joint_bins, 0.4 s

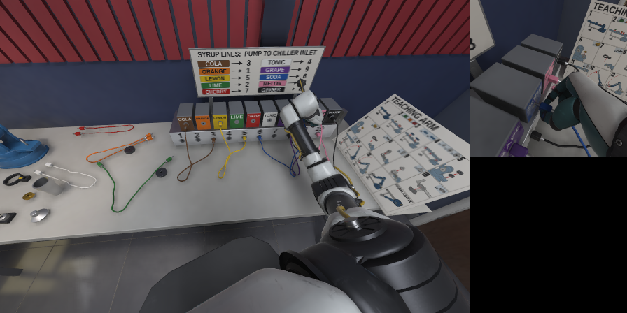R joints 26 40 87 -3 -92 104, 496 -604 137, 46 -13 -88, -27 -96 -1, 4, tips 15 33 124, 16 57 125, 7 45 62, -10 43 56, -22 42 50. Torso joints 353. Base. Head -25 48. Camera 78 -39 600, 58 -28 -76, -42 -91 1

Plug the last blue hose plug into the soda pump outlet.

131 126 124 126 130 126 1 129 135 125 129 122 124 128 128 128 128 128 128 128 128 128 128 128 128 128 128 128
